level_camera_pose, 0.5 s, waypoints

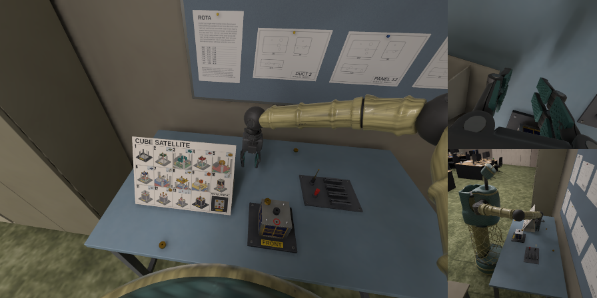R 118 629 591, 0 100 -2, 99 0 -10, 48. Base. Camera 748, 0 68 73, 100 0 0
R529657398500600498599500490048 B500500500

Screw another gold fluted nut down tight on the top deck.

R512664423500600500588501548048
